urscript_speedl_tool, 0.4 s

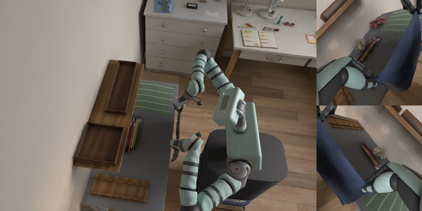R 169 1160 735, 11 99 -8, -98 10 -17, 0, tips 13 34 106, 16 43 106, 3 38 106. L 139 1159 504, 14 99 5, 90 -10 -43, 0, tips 14 -33 106, 21 -41 105, 6 -37 105. Base. Camera 2111, 3 83 55, 100 -4 0

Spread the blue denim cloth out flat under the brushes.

speedl(in_tool([-0.033, 0.082, 0.083, 0.12, -0.01, 0.14]), a=5) # right
rq_move(255) # right
set_thumb([0.000, 0.000, 0.000]) # right
set_index([0.000, 0.000, 0.000]) # right
set_middle([0.000, 0.000, 0.000]) # right
speedl(in_tool([-0.031, -0.085, 0.082, -0.10, 0.00, -0.14]), a=5) # left
rq_move(255) # left
set_thumb([0.000, 0.000, 0.000]) # left
set_index([0.000, 0.000, 0.000]) # left
set_middle([0.000, 0.000, 0.000]) # left
set_base([0.000, 0.000, 0.000])
